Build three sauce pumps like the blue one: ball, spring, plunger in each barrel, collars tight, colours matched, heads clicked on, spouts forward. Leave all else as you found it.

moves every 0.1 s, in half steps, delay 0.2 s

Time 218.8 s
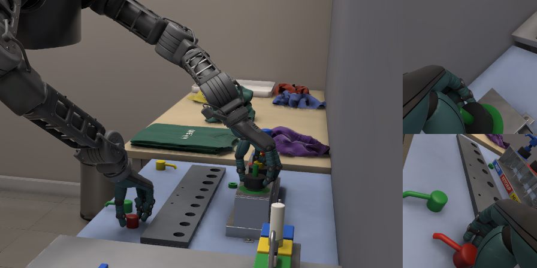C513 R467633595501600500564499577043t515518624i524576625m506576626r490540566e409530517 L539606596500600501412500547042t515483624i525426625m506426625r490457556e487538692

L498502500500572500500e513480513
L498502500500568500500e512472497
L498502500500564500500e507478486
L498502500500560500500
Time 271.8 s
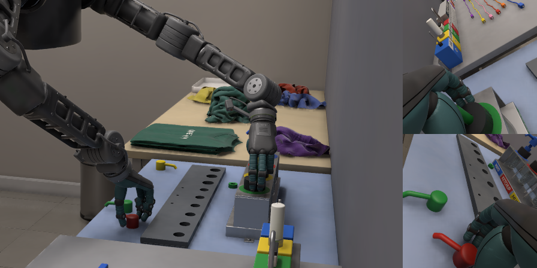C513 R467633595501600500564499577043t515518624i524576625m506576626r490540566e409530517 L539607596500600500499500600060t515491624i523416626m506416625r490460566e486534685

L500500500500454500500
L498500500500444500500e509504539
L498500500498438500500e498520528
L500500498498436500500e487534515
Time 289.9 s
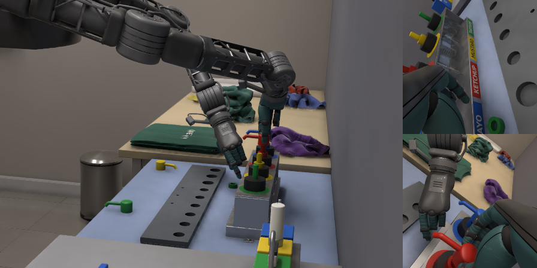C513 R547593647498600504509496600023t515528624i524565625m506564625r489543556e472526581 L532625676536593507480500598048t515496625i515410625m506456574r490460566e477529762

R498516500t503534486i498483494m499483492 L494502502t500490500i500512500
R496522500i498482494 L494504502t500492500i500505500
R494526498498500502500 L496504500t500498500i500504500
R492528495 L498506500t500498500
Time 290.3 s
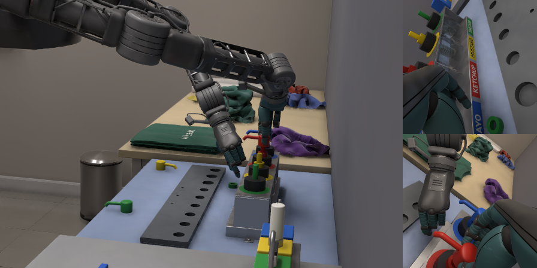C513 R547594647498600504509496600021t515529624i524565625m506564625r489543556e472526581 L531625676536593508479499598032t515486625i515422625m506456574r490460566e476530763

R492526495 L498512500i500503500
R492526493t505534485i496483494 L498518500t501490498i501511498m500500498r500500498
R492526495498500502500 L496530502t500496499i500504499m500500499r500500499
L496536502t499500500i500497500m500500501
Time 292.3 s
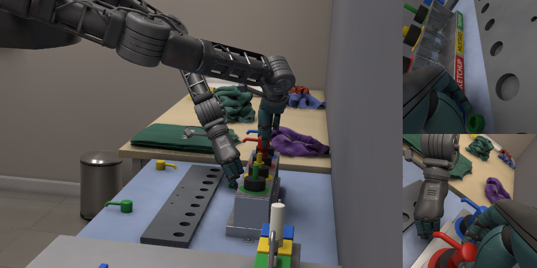C513 R547595647498600504509497600021t514529624i524565625m505564624r489543556e472527582 L531635676536593508479500598024t515480625i515426625m506456574r490460566e475536760

R500498500t500498500i500502500m500502500e502492500 Lt500494500i500505500
R502498500t500497500i500504500m500504500 Lt500495500i500507500
R502486500t500491500i500510500m500510500r500499502 Lt500495500i500507500
R496472500i500510500m501510500r500499505 Lt500495500i501507500
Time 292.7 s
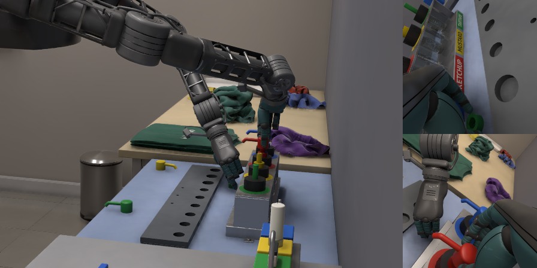C513 R547595647498600504509497600025t514526624i524567625m505566625r489543556e472526582 L530635676536593508478500598015t515474625i515430626m506457574r490460566e475536760

R484458493500500498500i500505500m501506500r500499505 Lt500497499i501504499
R465456487t501498500r500499505 L500500500t500492497i501509497m500500499r500500499
R433472477498498500500t501500500r501499505e479480406 L498494500t501486496i502514496m500500497r500500497
R406496471r501499504e465486395 L498486500t502484495i502515495
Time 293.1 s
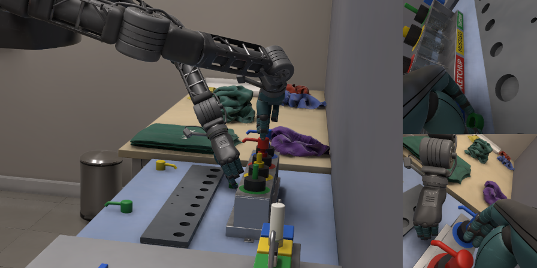C513 R545588646499600504509497600043t514518624i524576625m506575625r489542561e472524577 L530635676536593508478500598011t515472625i515435626m506457574r490460566e475536760

R392512468500498500500e457492397 L492470499m500500497r500500497
R390520468r500499501e452500408 L486456499m500500497r500500497
R392524468500498500500e452500420 L478436494500498500500t501486496m500500497
R394528468e451500430 L477422486m500500497r500499497e498464524
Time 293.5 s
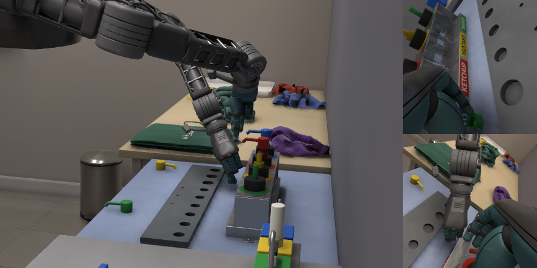C513 R523588639500600502508498600043t515518624i524575625m506575625r490541566e463521551 L528629676536593508478500598010t515471624i515436625m507456570r490460562e474533763

R396532468500498502500e450500438 L478412468500498502500
R398536469500496502500e450502444 L483410453500498502500m500500497r500499497
R398538469 L488416437500496500500
R398542469498498500500 L495424425m500500497r500499498
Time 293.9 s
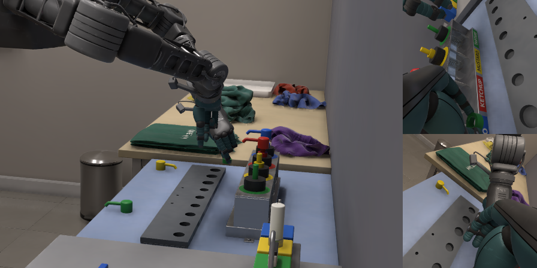C513 R501595632500600502507498600043t515518624i524575625m506575625r490540566e452520537 L524611670535593509477500597010t515471624i515436625m507456567r490459558e475526766

R400546469 L504434416500496500500
R404548469 L512444411500496500500
R406554471500498500500 L515454405500496500500m500499499r500499499
R410558471e454512475 L517460401500496500500e546498415
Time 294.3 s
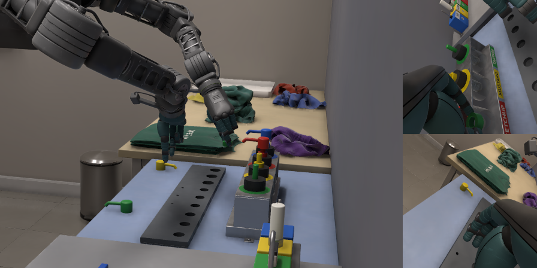C513 R482603626501600501506499600043t515518624i524575625m506575625r490540566e443522530 L524598655535593510474500597010t515471624i515436625m507456564r490458557e481525760

R425558477 L521468399e543496409
R445556482 L525472398500496500500e535500404
R463548489498498500500 L525480398e529500402
R476540492 L525486398500496498500
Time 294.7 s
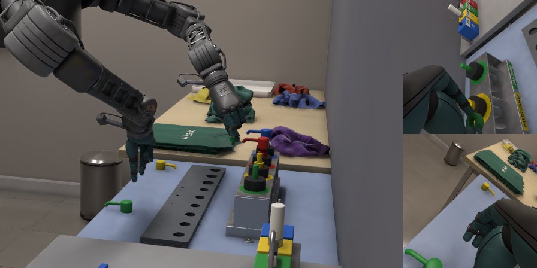C513 R465615621501600501505499600043t515518624i524575625m506575625r490540566e433525524 L528590634534593511472499596010t515471624i515436625m507455563r490457556e490525742

R492526497 L529490398498496498500
R498516498 L531492398498496500500
L529498410500496500500
L523502425
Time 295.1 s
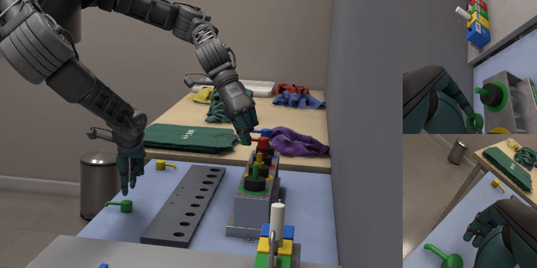C513 R460622620501600500504500600043t515518624i524575625m506575625r490540566e431528524 L534587612534593511469500595010t515471624i515436625m507455563r490457556e495526720

L518506445498498498500
L513508461498498498500
L508508476500498500500
L503508488500498500500
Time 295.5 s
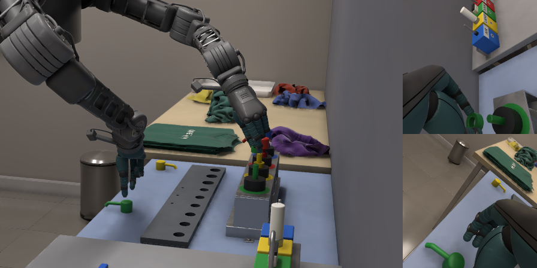C513 R460623619501600500504500600043t515518624i524575625m506575625r490540566e431528524 L539587597534593512467500594010t515471624i515436625m507455563r490457556e494527702

hold
L500502500
hold
hold
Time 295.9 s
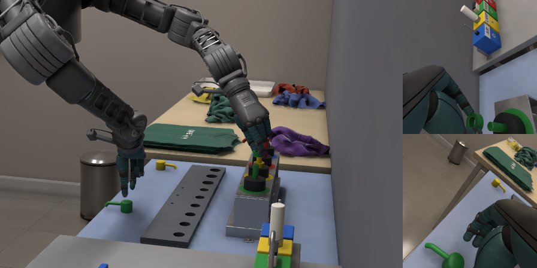C513 R460623619501600500504500600043t515518624i524575625m506575625r490540566e431528524 L539588595534593513466500594010t515471624i515436625m507455563r490457556e493527698

hold
hold
L502500500
hold
L502500498
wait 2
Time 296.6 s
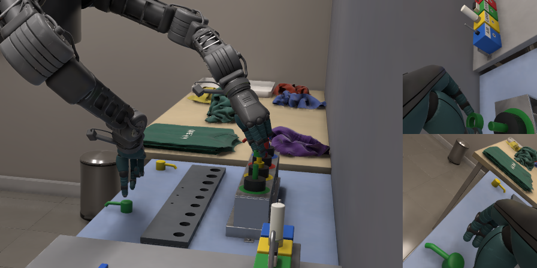C513 R460623619501600500504500600043t515518624i524575625m506575625r490540566e431528524 L540588595534593513466500594010t515471624i515436625m507455563r490457556e493527698

hold
L496516504498500500500e500502504
L492528505
L489528507498500500500
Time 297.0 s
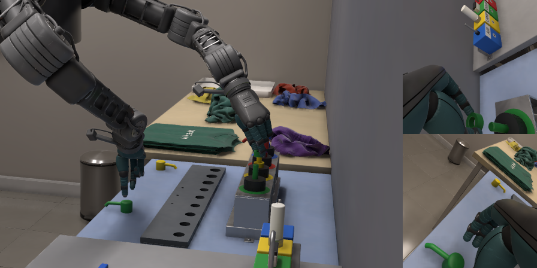C513 R460623619501600500504500600043t515518624i524575625m506575625r490540566e431528524 L540589595534593512466500594010t515471624i515436625m507455563r490457556e493527698

L492518505496500500500
L498510502
L500506500
L500504500
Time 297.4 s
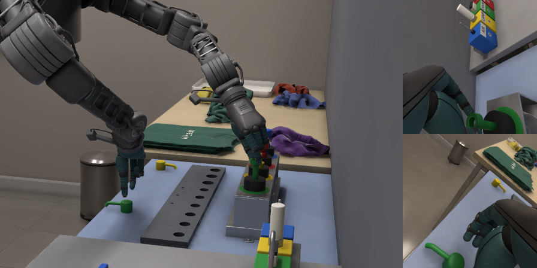C513 R460623619501600500504500600043t515518624i524575625m506575625r490540566e431528524 L538594596534593510466502594010t515471624i515436625m507455563r490457556e492530700

hold
hold
hold
R500514500 L500512500
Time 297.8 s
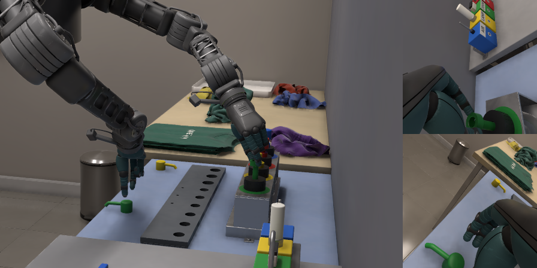C513 R460623619501600500504500600043t515518624i524575625m506575625r490540566e431528524 L538594596534593510466502594010t515471624i515436625m507455563r490457556e492530700

R500530500 L500526500
R498538502 L500532500
R498538502 L500530498
R500530500 L500524498
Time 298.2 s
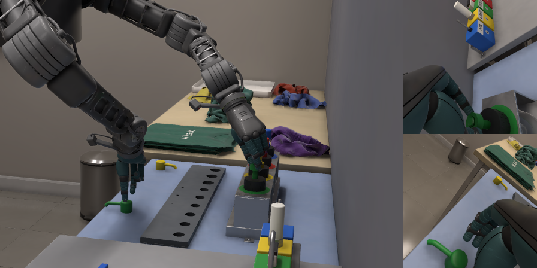C513 R460627619501600500504499600043t515518624i524575625m506575625r490540566e432530525 L538598596534593510466502594010t515471624i515436625m507455563r490457556e491532699

R500520500 L498516500
R500512500
R500506500
R500502500
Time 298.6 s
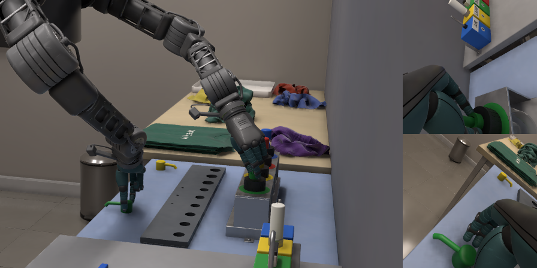C513 R460633620501600500504499600043t515518624i524575625m506575625r490540566e433533527 L538602596534593510466502594010t515471624i515436625m507455563r490457556e490534698

hold
hold
Rt500504500i499495500m500496500 Lt501493498i501507498
R502500500 Lt499500500i500501500
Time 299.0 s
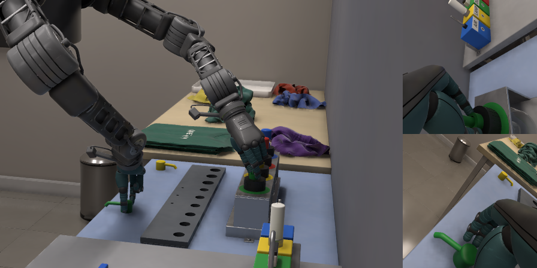C513 R460633620501600500504500600043t515518624i524575625m506575625r490540566e433533527 L538602596534593510466502594010t515471624i515436625m507455563r490457556e490534698

Rt500504500i500495500m500496500 Lt500502500i500498500
Rt500503500i500495500m500496500 L502498500t500504500i500496500
Rt500503500i500495500m500496500 L500486500t500510500i500490500m500500502r500501502
Rt500503500i500495500m500496500 L500470500m500500506r500502506
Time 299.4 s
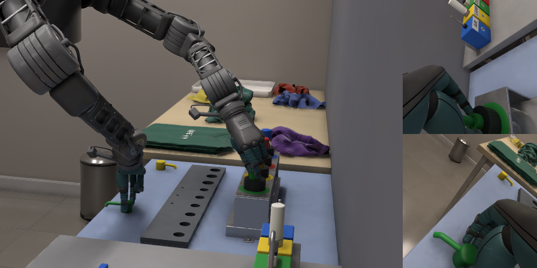C513 R460633620501600500504499600034t515522624i524570625m506571625r490540566e433533528 L538602596534593510466502594014t515473624i515434626m507455563r490457556e490534698

Rt500503500i500495500m500496500 L500454502500504500500t500506500r500503507
R500498500t500503500i500495500m500496500 L495444508500508502500m499500506r500501506e518466523
R500494500t500499501i500500499m500496501 L484456531500520504500m499501505r500500504
R502486498t500499500i500501499m500496500 L472478558499532508500m500501504
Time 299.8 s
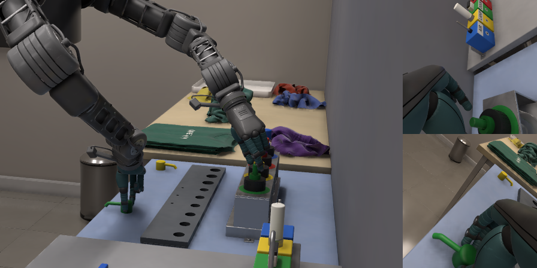C513 R460633620501600501504499600026t515524624i524564626m506565625r490540566e433533528 L538595596534593509467503595027t515482624i515425626m507455569r490460562e492532700

R512476497i500501500m500495500 L462498583499538510500m500500502r500500502
R529466492500502500500t500506499i500499500m500499499 L455508595499538510500m500500502
R549458487t500511498i499496500m500498499r500500498 L451514599501536510500m500500501
R563452483r500500497 L449520601501536510500
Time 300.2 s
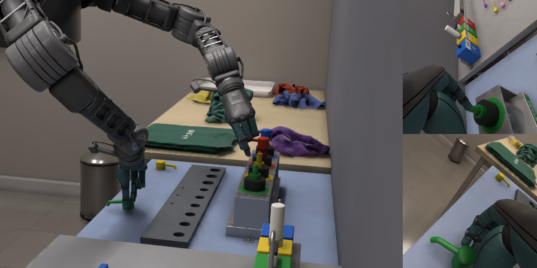C513 R463628619501600500505499600026t515523625i524565625m506562626r490540566e433531526 L530591612530595500493502600027t515483624i515424626m506456574r490459566e495526721

R576450477i499496499m500496498r500500497 L449522603501536508500t500499500
R584448476500502500500t501509498i499495498m500495497r500500497 L449524603501534508500e475488590
R586446476t501511497m500494497r500500497 L447526600503532508500e472490582
R588448474500502500500t501511498r500500497 L449526601503532508500
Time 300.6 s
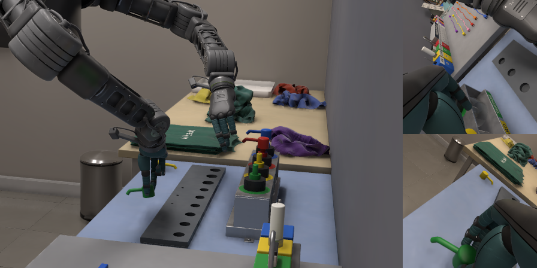C513 R476619615501600501505499600023t515525624i523564625m506563625r490540563e435526525 L520595630525597495515501599027t515482624i515424626m506457574r490459566e492525737

R588450474r500501497e525482510 L449530601503532508500
R588450476r500501497e529480512 L451530601503532508500
R588448476500502500500e531484516 L451530601503532508500
R588450474e529488518 L449530599505532508500
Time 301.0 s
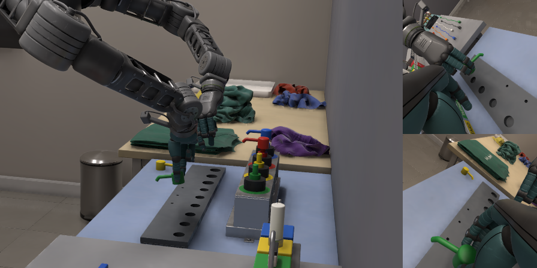C513 R495608610501600501507499600023t515526624i523564625m506563625r490541559e439522526 L509600651518598492538501593026t515482624i515424626m506457574r490459566e485523754

R588452474m500495499r500501499e532490522 L449530599506532506500
R590454474500502500500e536490527 L451532597506532506500
R590454474e540490531 L451532597506532506500
R588456474498502500500i500495499r500501499e542490535 L451532597506532506500
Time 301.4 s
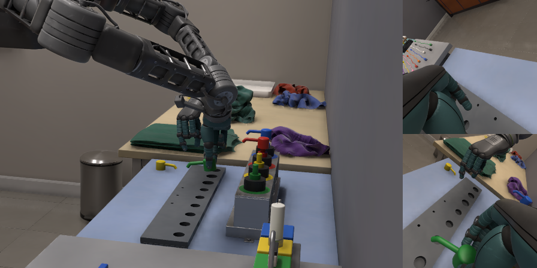C513 R514597604500600501507499600023t515526624i523564625m506563625r490542557e445519530 L498607672512599491558500581026t515482624i515424626m506457574r490459566e476523767

R580462478e536492535 L451534597506534506500
R567470483e532496534 L451534597508534505500
R551480486500502500500e528496530 L451536593508534505500
R539488489 L454536589508536505500
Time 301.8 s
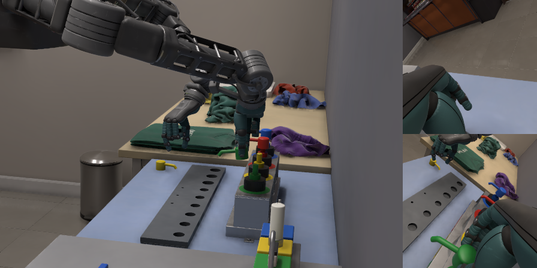C513 R533588599500600500509499600023t515526624i524564625m506563626r490543556e455518539 L486615696505600494578500562026t515482624i515424626m506457574r490459566e466521777

R525496492 L461532573508534505500
R512500497 L472526556508528503500
R504502498 L483518535506520502500
L491512519504514502500
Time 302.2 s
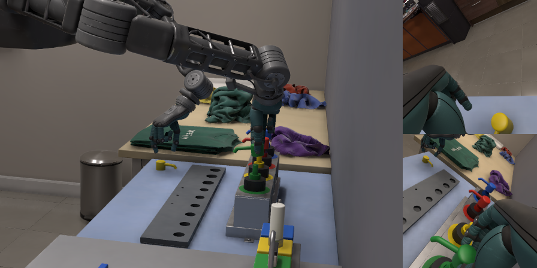C513 R539586597500600501509499600023t515526624i524564625m506563626r490543556e459517543 L477621712501600498591500542026t515482624i515424626m506457574r490459566e462521780

L495508508504510500500
L498504502502506500500
L500502500
hold
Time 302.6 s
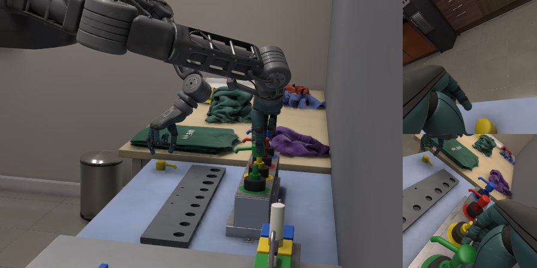C513 R539587597500600501509499600023t515526624i524564625m506563626r490543556e459517544 L476623715501600500594499534026t515482624i515424626m506457574r490459566e462522779

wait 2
Lt500501500i500499500m500500501
Lt500507501i501491501m499499511
Lt500518501i502481501m498487534
Lt500525499i506476499m498456546
Lt500522498i507481498m499443536
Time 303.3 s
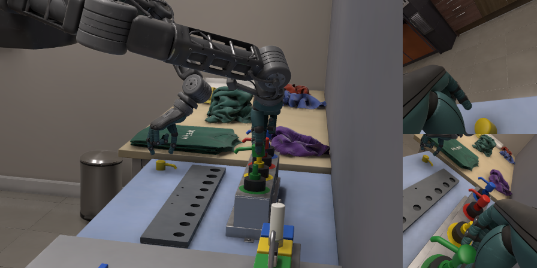C513 R539587597500600501509499600023t515526624i524564625m506563626r490543556e459517543 L476623715500600500594500534034t515486625i516418627m506457582r490459566e463522779

Li506490498m502455515
Lm502477501
hold
Lt500501500
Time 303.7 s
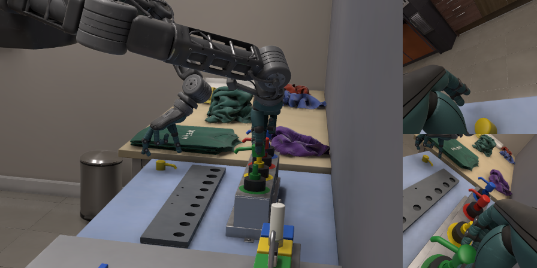C513 R539587597500600501509499600023t515526624i524564625m506563626r490543556e459517543 L476623715500600500594500534096t515511623i523395625m505399626r490459566e463522779

Lt500492501i500504501m501505500
R502502498501500508500 Li500512501m501512500
R502508498503500518500 Lt500488501i500512500m500512500
R502518500503498520500 L500500500t500495501i500500501m500500501r500500499
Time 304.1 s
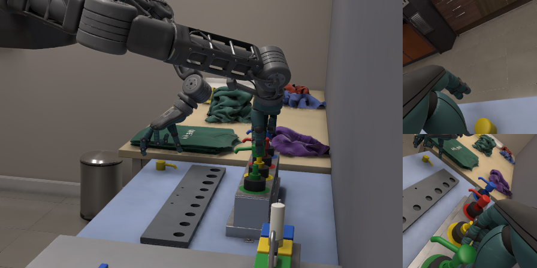C513 R539587597500600501509499600023t515526624i524564625m506563626r490543556e459517543 L476623715500600500594500534096t515511623i524396625m506396625r490459566e463522779

R500526502503498518500 Lt500502500i500501500m500503500r501500500
R500524500501500512500 Lt500501500i500500499m500501500
R500516500 Lt500499500i500505499m500505499r500500499
R502510500 Lt500501499i500500499m500502500r499500500
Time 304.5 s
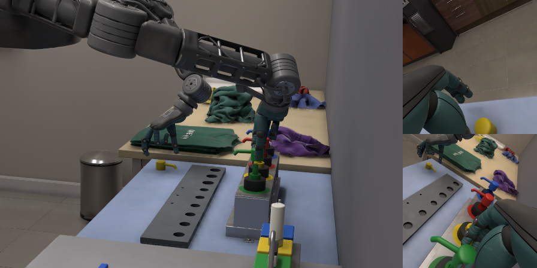C513 R539590597487599503509499600023t515526624i524564625m506563626r490543556e463520551 L476623715500600500594500534082t515501626i524404627m506404626r490459566e463522779

R500508498 Lt500499499i500501500
R500504500 Lr500500501
Lt500497500i500501500
Rt501512497i499494498m499493497 Lt500495501i500504500m500503500r500500499
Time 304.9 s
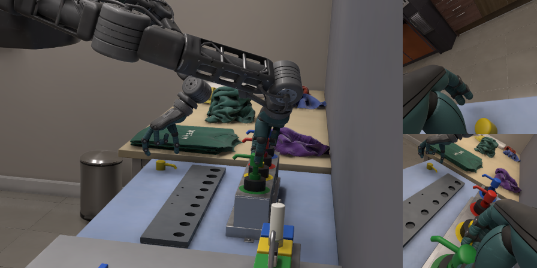C513 R539593597485599503509499600023t515526624i524564625m506563626r490543556e464522553 L476623715500600500594500534079t515502625i523407625m506408625r490459566e463522779

Rt501514497i499493498 Lt500498500i500501500m500499500r500501500
Rt501518495i498492497m500491496 Lt500495500i500502500m500503500
R500508500t502529489i498487495m500486493r500500501 L498512500t500494499i500509500m500509500r500500501
R500512500t503535486i497483494m499483492 L498526500t500491500i500511500m500512500
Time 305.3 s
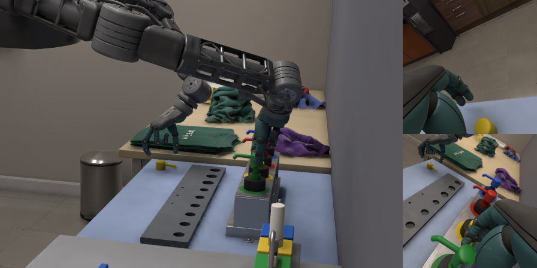C513 R539593597485599502509499600022t515526624i524563625m506562625r490543556e464522553 L476623715500600500594500534074t515498625i523409625m506409625r490460566e463522779

R498518500t503535486m499482492 L498536500t500490500i500511500m500512500
R496522500i497482494r500500499 L498538500t500490500i500505500m500505500
R494526500m500483492 L498532500t500498500i500504500m500504500
R490528499498500502500 L498520500t500497500
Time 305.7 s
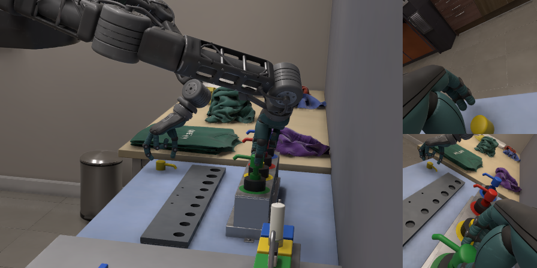C513 R539594597485599503509499600021t515527624i523563625m505562625r490543557e464523554 L476628714500600500594500534053t515488625i523420626m506421626r490460567e464524777

R490526499t504536485i497483494 L498512502t500494499i500504499m500504499r500500499
R490528499 Lt501482497i499509499m500509498r500500497
L496502502t499500500i500499500m500499500r501500500
L496500502t499505501r500500501
